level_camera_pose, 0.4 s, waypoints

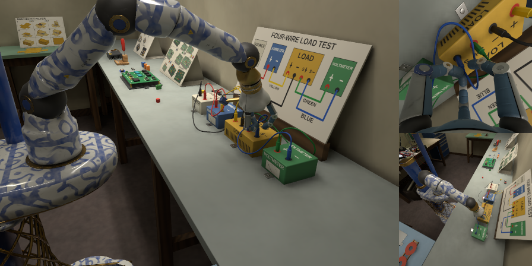R 189 377 858, 28 91 31, 62 -42 66, 16, tips 0 -13 127, 17 3 141, -17 3 141. Base. Camera 474, 0 43 91, 100 0 0
R547594465528591531562458566016t500500500i500500500m500500500 B500500500

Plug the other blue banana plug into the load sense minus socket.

R547594465528591531562458567017i498504503m501504504
